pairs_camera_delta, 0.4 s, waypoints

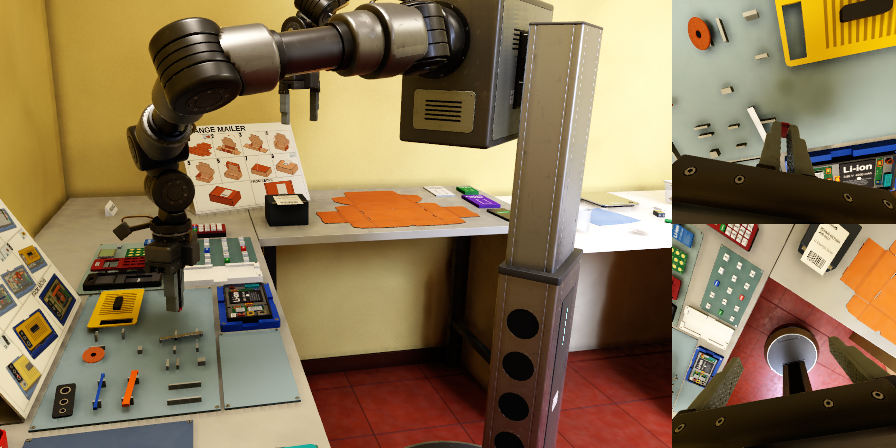R -92 -271 1492, -2 96 27, 54 -22 81, 110. L -288 140 1046, -2 96 26, 20 -25 95, 9. Base. Camera 476, 2 -96 -27

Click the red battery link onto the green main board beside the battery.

R: position x=-1 y=+0 z=+0 | L: position x=+87 y=-16 z=+69 rotation rx=-0.6 ry=+47.0 rz=+12.9 grip=-9 | base forward=+0 left=+0 turn_left=+0.0
